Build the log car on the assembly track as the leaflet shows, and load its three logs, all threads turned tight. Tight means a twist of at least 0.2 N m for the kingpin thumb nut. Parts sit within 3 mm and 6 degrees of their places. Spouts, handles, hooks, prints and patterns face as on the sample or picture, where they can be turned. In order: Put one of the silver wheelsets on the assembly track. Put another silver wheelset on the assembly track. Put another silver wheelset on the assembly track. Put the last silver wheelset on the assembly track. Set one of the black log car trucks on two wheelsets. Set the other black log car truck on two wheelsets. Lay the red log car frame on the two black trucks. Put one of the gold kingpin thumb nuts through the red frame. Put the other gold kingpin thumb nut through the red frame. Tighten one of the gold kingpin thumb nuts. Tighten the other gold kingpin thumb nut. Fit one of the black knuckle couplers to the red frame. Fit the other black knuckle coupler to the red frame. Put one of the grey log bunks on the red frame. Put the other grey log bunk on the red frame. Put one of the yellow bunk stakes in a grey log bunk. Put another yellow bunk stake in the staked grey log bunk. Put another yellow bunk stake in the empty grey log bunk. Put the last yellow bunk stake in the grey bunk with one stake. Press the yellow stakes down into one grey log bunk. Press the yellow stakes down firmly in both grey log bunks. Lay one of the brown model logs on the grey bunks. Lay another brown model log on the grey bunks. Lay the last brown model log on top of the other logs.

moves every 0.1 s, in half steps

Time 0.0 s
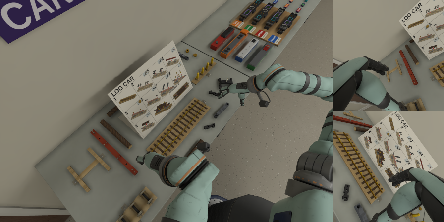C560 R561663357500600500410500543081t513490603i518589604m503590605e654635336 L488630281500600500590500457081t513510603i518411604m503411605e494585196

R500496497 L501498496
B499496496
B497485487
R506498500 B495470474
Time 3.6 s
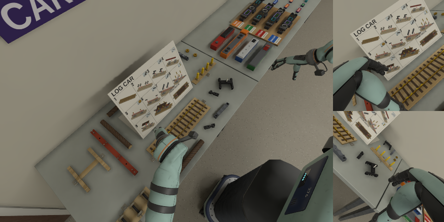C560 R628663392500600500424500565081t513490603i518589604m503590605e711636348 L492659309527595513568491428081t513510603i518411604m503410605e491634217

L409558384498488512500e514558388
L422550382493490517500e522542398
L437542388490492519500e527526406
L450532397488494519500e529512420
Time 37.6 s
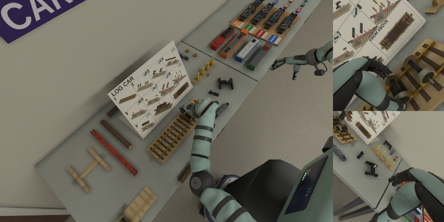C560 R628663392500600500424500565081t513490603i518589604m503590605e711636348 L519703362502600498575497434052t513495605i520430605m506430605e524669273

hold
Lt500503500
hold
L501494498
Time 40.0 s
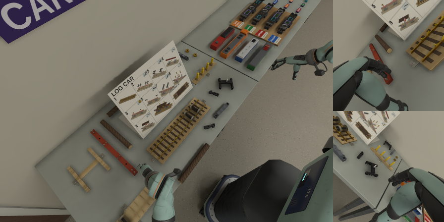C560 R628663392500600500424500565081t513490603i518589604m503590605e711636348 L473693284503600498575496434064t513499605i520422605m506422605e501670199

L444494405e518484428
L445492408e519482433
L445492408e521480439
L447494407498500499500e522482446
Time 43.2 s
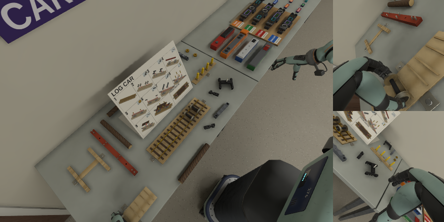C560 R628663392500600500424500565081t513490603i518589604m503590605e711636348 L449706243504600496575495434048t513492604i520431605m506431605e513671175

hold
hold
L501478498
L502462501
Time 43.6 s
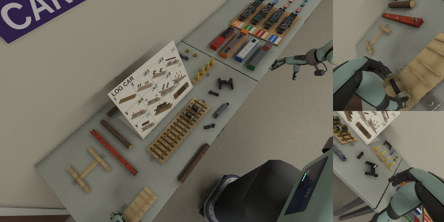C560 R627663392500600500424500565081t513490603i518589604m503590605e711636348 L449703243504600496575495434048t513492604i520431605m505431605e512670175

L505464512e489490508
L507474526
L512484554
L518490577
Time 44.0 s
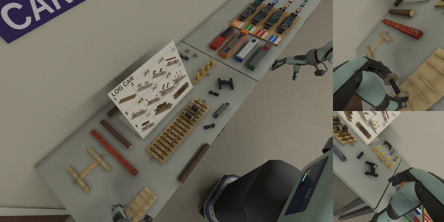C560 R628663392500600500424500565081t513490603i518589604m503590605e711636348 L451699252504600496575495434048t513492604i520431605m505431605e509669179

L521492593
L525494599
L528492601e476518580
L531492600e481518583
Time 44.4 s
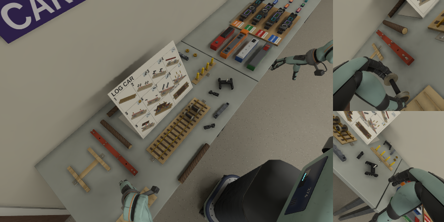C560 R627663392500600500424500565081t513490603i518589604m503590605e711636348 L456698275504600496575494435048t513492604i520431605m505431605e503671194

L538492599e484514582
L544492596e489512580
L549492591
L554492590
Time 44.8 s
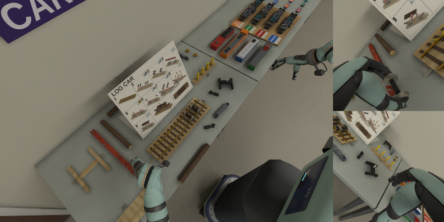C560 R628663392500600500424500565081t513490603i518589604m503590605e711635348 L466697296504600496575494435048t513492604i520431605m505431605e500674212

L561494586
L565494582
L566494580
L566494580
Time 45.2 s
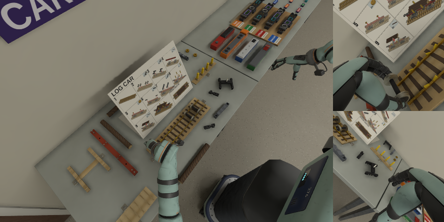C560 R628663392500600500424500565081t513490603i518589604m503590605e711635348 L480697315504600496575495435048t513492604i520431605m505431605e501675229

L566492580
L564492577500498500500
L556494566
L544496550
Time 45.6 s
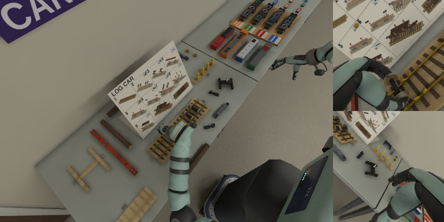C560 R628663392500600500424500565081t513490603i518589604m503590605e711635348 L493696332504600495576494435048t513492604i520431605m505431605e506674246

L528502528
L512508511
L504508502
hold
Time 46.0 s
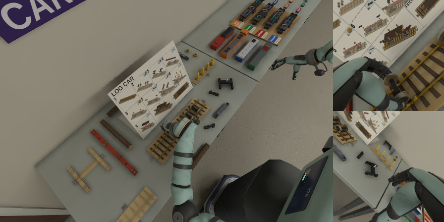C560 R628663392500600500424500565081t513490603i518589604m503590605e711635348 L496698335504600496576494435048t513492604i520431605m505431605e508674250

hold
hold
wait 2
L498496495
hold
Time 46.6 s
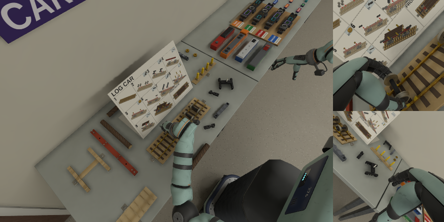C560 R628663392500600500424500565081t513490603i518589604m503590605e711635348 L496698335504600496576494435048t513492604i520431605m505431605e508674249

hold
hold
L502498496501502498500
L502502496
L500512496
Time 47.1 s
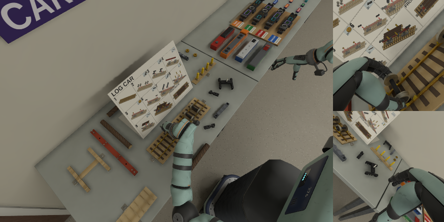C560 R628663392500600500424500565081t513490603i518589604m503590605e711635348 L496699334505600496575494434048t513492604i520431605m505431605e508675249

L502518496
L501518498
L499516497
L501510498
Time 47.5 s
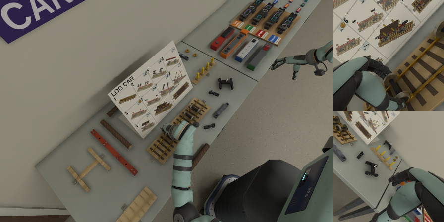C560 R628663392500600500424500565081t513490603i518589604m503590605e711635348 L496703334505600496575494435048t513492604i520431605m505431605e509677248

hold
hold
hold
R498498499
R496502503499504502500e494508508
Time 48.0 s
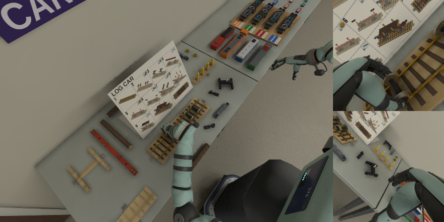C560 R628663392500600500424500565081t513490603i518589604m503590605e711635348 L496703334505600496575494434048t513492604i520431605m505431605e509677248

R495506506496506503500e494518511
R491512513495508506500e487522516
R484518518493512505500e483528523
R477524522491514504500e475538530 Le499500502
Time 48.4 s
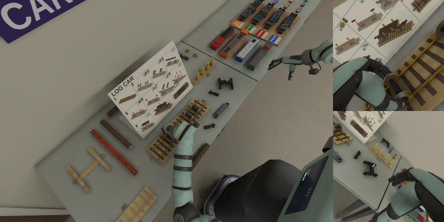C560 R625667395497600495429501570081t513490603i518589604m503590605e709640351 L496703334505600496575494435048t513492604i520431605m505431605e509677248

R469526524490514506500e466542534
R460528524490514506500e459540539
R450530526491514504500e453538543
R441528526492514503500e444532547
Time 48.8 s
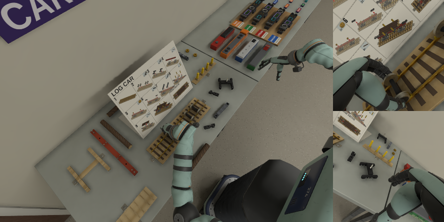C560 R616674401492599487437505577081t513490603i518589604m503590605e700649360 L496703335505600496575494435048t513492604i520432605m505431605e509677248

R436524523493514501500e436528548
R430520522496514498500e432522548
R426514520500512496500e427510548
R429506519505512496500e428504543
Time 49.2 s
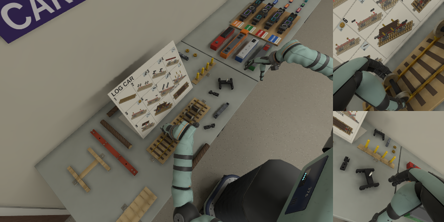C560 R601679407493599484445509583081t513490603i518589604m503590605e685653370 L496703335505600496575494435048t513492604i520432605m505431605e509677248

R432498518507512495500e428498539
R434492517507510495500e432488534 Lm501508499
R441486517510510494500e439480529
R451482515514510496500e445480523
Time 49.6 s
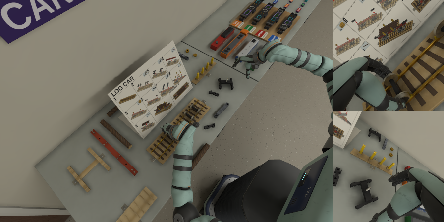C560 R587679412497599490453508588081t513490603i518589604m503590605e670650378 L496703334505600496575494435048t513492604i520432605m506431605e509677248

R461478513514508496500e455480517
R471478512511508497500e461482513
R478482507508506497500e470486509
R486488504507504499500e481490506
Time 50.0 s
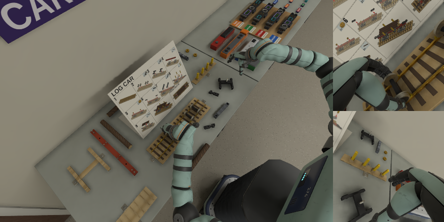C560 R580675415500600498458502591081t513490603i518589604m503590605e662645381 L496703334505600496575494435048t513492604i520432605m506431605e509677248

R493492501
hold
hold
R502496496
hold
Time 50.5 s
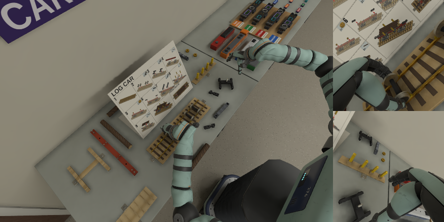C560 R579675416500600500459500591081t513490603i518589604m503590605e662644381 L496703334505600496575494435048t513492604i520432605m506431605e509677248

hold
hold
Ri501500500m501500500
Ri502500500m502500500
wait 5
R499502497500512500500t500504501i500492501m500495500 Lt501490500i499505500m500504500
R498510499501528498500t500510501i500487501m500489500 Lt500499500i500501500m500501500
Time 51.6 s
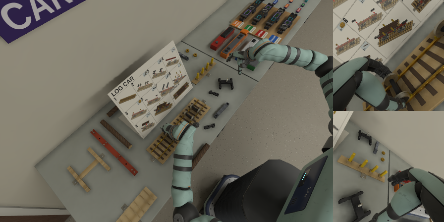C560 R579675416500600500462500593081t513490604i520587605m505589605e661644382 L496703334504600496575494435048t513492604i520431605m506431605e509677248

R496518500501542498500t500511501i500486501m500488500 Lt500501500i500499500m500499500
R496524500502550501500t500513500i500489500m500488500 Lt500501500i500499500m500498500
R496522498502546501500t500511500i500489500m500488500 Lt500502500i500498500m500498500
R496518498501536498500t500511500i500489500m500488500 L500494496t500502500i500497500m500497500
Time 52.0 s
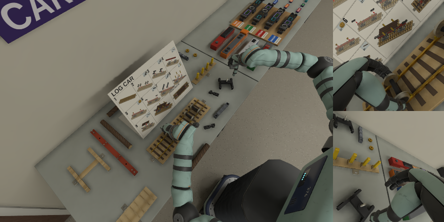C560 R578681416500600500495500600054t513505605i520570606m505573605e654646383 L496703335505600496575494435052t513495605i520430605m506429605e509677248

R499522497500520500500t500512500i500494500m500488500 L500480496t500505500i500494500m500494500
R499528497500508500500m500497499 L500466496t500502500i500496500m500496500
R501530498t500499500i500497500m500499500 L494466486t500503500i500495500m499495500
R502528496t500502500m500498500 L486474470
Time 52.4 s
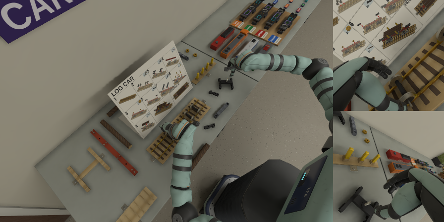C560 R578687416501600500505500600037t513515605i520564606m505565605e651649383 L495698333505600496575494434061t513498605i520424605m506424605e508675248

R500514496t500508498i500495499m500495499 L473480448i500498500
Rt501522495i499490498m500489497 L462482430
Rt500501500i500499500m500499500 L455482418
Ri501503500 L454480412
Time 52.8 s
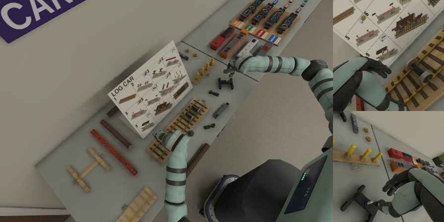C560 R578689416501600500505500600018t513527602i519556604m505558603e651650383 L489695322504600497575494434064t513499605i520423605m505422605e503675235

L453478410
L451480409
L452482411
Rt500499500 L452484411
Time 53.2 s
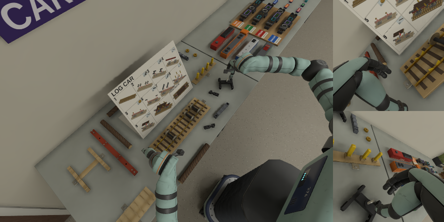C560 R578689416500600500505500600031t513518604i520561605m505561605e651650382 L477691300504600497575495434064t513499605i520423605m505422605e500673217

L451486409
L451488409e506492429
L453490410e512494434
L453494410e514492435
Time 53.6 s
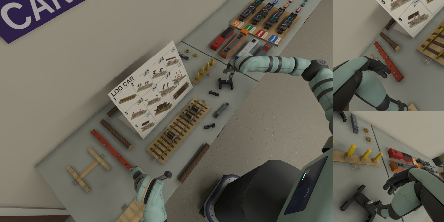C560 R578689416500600500505500600031t513517604i520561605m505561605e651650382 L466689280505600497575494434064t513499605i520423605m505422605e501671200

L451496409e517490439
L452500411e518492444
L452502411e519496451
L453504410
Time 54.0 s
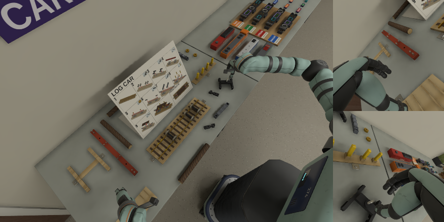C560 R578689416501600500505500600031t513517604i520561605m505561605e651650382 L455689260505600497575494434064t513499605i520423605m505422605e505669186

L453504410
L454504412
R503498499 L456504416
L460502425e510502485
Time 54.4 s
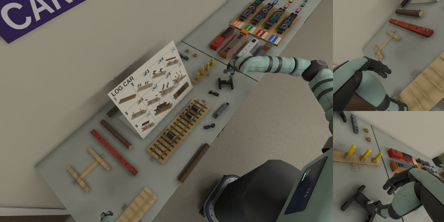C560 R578689416501600500505500600031t513517604i520561605m505561605e651650382 L445690243505600497575494434064t513499605i520423605m505422605e509667178

L469500443
L481500463
L492498480
hold
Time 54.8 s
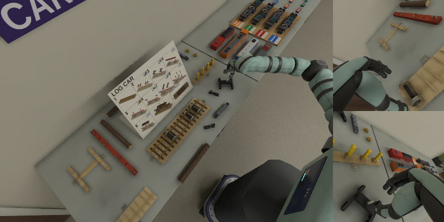C560 R578689416501600500505500600031t513517604i520561605m505561605e651650383 L439691232505600497575494434064t513499605i520423605m505422605e510668176

L503496499499500502500
hold
hold
hold
R503496499 L504498502
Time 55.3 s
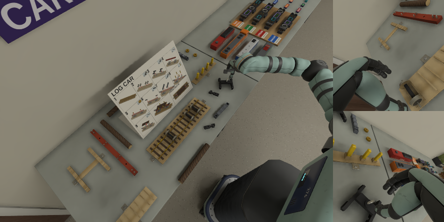C560 R578689416501600500505500600031t513517604i520561605m505561605e651650383 L439691232504600496575494434064t513499605i520423605m505422605e510668176

R504494497 L505498503
hold
hold
hold
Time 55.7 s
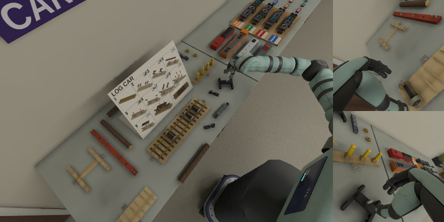C560 R578689416501600500505500600031t513517604i520561605m505561605e651650383 L439691232504600496575494434064t513499605i520423605m505422605e510668176

R504512502 L502514501
R503528504 L502532501
R502544505 L503546499
R501554507501502503500 L503550499t500497500i500502500m500503500
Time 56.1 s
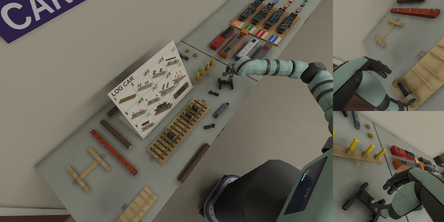C560 R578697417500600500505500600031t513517604i520561605m505561605e651653382 L439700232504600496575494434064t513499605i520423605m505422605e512671177

R503554504 L503542499i500501500m500502500
R504548500t500502500i500499500m500498500 L503530499t500491500i500504500m500504499
R503538499t500503500i499500500m500499500 L503514499t500496500i500504500m500504500
R501526498t501509499i499497500m500496499 Lt500496500i500504500m500505500
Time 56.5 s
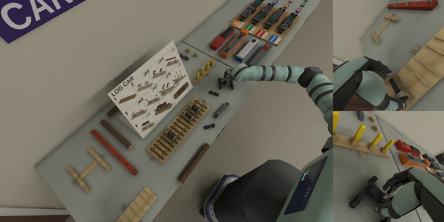C560 R578706417500600500506500600029t513519604i520561605m505560605e651659381 L439706232504600496575494434055t513493605i520426605m505426605e513675177

R503512499t500501500i500501500m500500501 Lt500496500i500504500m500505500
Rt500506499i500497500m500497500 Li500505500m500505500
Rt499497501i500499501m500500501 Lt500501500m501500500
R501496498t500500501m500498500 Lt500496500i500501500m500502500
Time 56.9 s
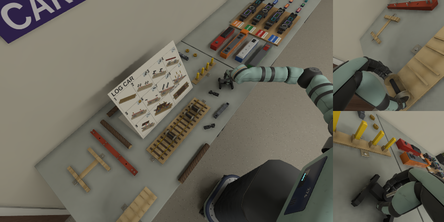C560 R578708417500600500506500600024t513522604i520559605m505558605e651660380 L439706232504600496575494434051t513493605i520430605m506429605e513675177

Rt500503500i500496500m500495500 Lt501488499i500503500m500505499
Rt500505500i500494500 Lt501480498i499507500m500509499
Rt500505500i500494500m500495500 Lt501480497i499509499m500509498
Rt500499500i500495500m500500499 Lt501480497i499511499m500511498
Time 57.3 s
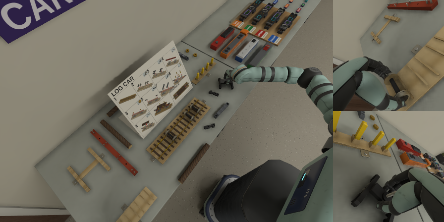C560 R578708417500600500506500600017t513524605i520554606m505554606e651660380 L439706232504600496575494434048t513490605i520430605m506430605e513675177

Rt500504499i500498499m500498499
Rt501511496i499495498m500495498
Rt502519493i499493497m500492497
Rt502520493i499491497m500491496
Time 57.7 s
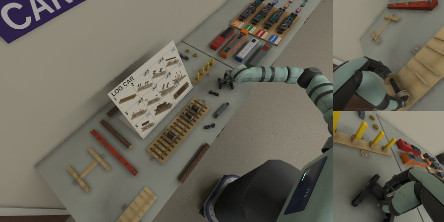C560 R578708417500600500506500600015t513526604i520554605m506554605e651660380 L439706232504600496575494434048t513490605i520430605m506430605e513675177

Rt502518494
hold
Rm499491497
hold
L503494499
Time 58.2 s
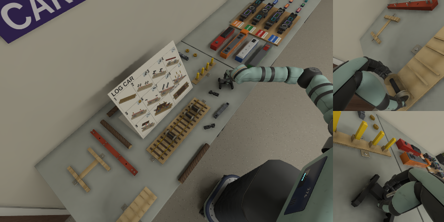C560 R578708417500600500506500600015t513526604i520553605m506554605e651660380 L439706232504600496575494434048t513490605i520430605m506430605e513675177

L503478499
L502462501
L505466512
L510476528e490500515
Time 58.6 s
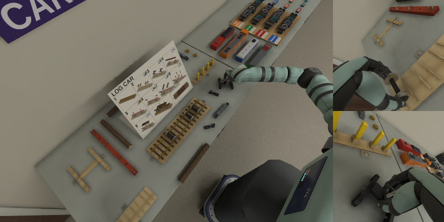C560 R578708417500600500506500600015t513526604i520553605m506554605e651660380 L439700233504600496575494434048t513490605i520430605m506430605e512672177

L518484552
L523490576
L528492592
L534492599502500501500
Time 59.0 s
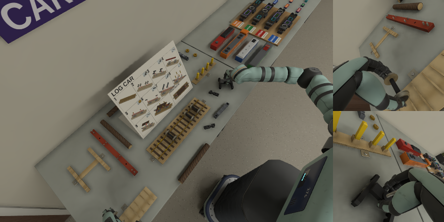C560 R578708417500600500506500600015t513526604i520553605m506553605e651660380 L443699246504600496575494435048t513490605i520430605m506430605e508673184

L535492600e481514562
L535492600e482516569
L538492599
L544494598
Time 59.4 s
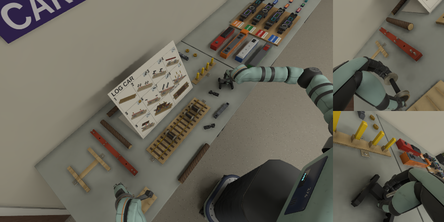C560 R578708417500600500506500600015t513526604i520553605m506553605e651659380 L451698271504600496575495435048t513490605i520430605m506430605e504676198

L548492593
L553492592
L556492591
L560492588
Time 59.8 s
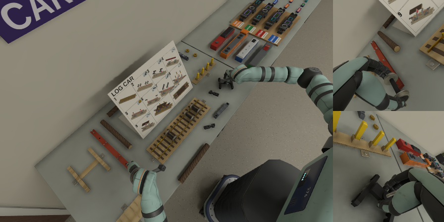C560 R578708417500600500506500600015t513526604i520553605m506553605e651659380 L462697292504600496576495435048t513490605i520430605m506430605e502677213

L564494584e507512576
L567494583
L568492581
L565492577
